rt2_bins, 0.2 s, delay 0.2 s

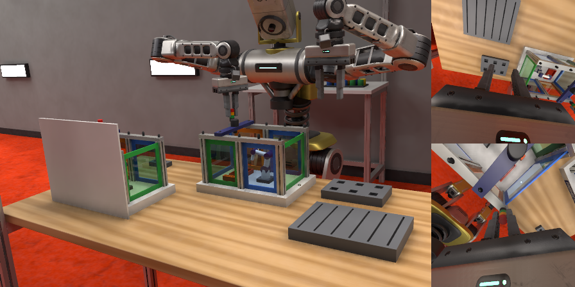R 285 -27 221, 0 0 -100, 94 -34 0, 16. L 380 399 315, 0 0 -100, 17 -99 0, 38. Base. Camera 1346 961 477, -68 -69 -24, -70 71 -7

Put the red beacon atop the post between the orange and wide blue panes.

0 128 128 127 128 128 128 255 128 128 128 128 128 128 167 128 128 128
